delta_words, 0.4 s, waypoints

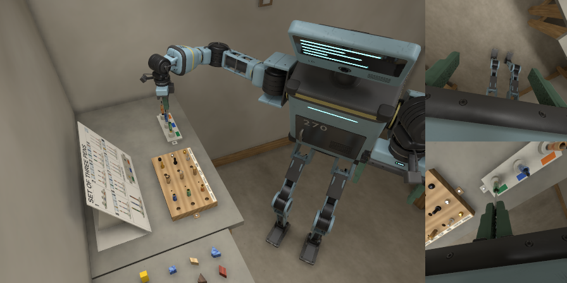R -226 796 1090, 0 100 0, -1 0 100, 4. L 396 576 444, 0 100 0, -85 0 53, 110. Base. Camera 988, -1 68 73, 100 2 0

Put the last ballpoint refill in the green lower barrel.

R left 1 down 57 tipaway 0 close 4 L away 1 tipaway 0 B500499500
